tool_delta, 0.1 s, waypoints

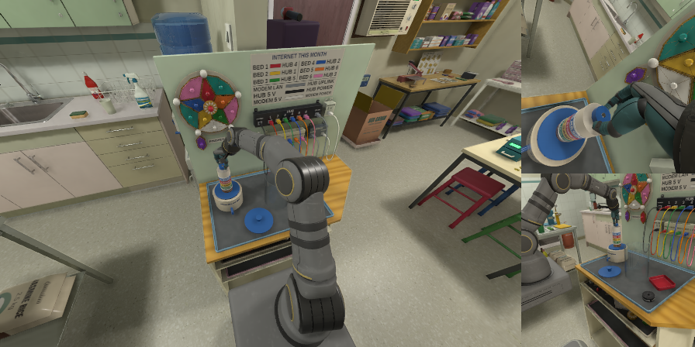R -167 505 575, -1 100 3, -77 -3 64, 15, tips 15 19 104, 13 58 105, 5 36 59. Base. Head -18 44. Camera 765, 0 69 72, 100 0 0

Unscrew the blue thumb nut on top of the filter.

R499499498499502453486t499503500i500499500m500500501 B500500500 E501500
